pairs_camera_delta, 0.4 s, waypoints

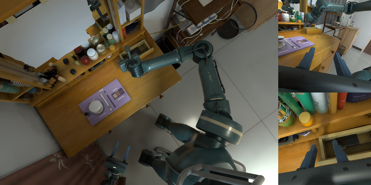R -81 -196 1051, -33 -43 84, 85 -53 6, 42. L -83 274 963, 35 -92 20, 94 35 -3, 50. Base. Camera 1097, 1 -10 -99

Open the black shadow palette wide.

R: position x=+45 y=-17 z=-5 rotation rx=-1.6 ry=+0.9 rz=-0.1 grip=+32 | L: position x=+0 y=+0 z=+0
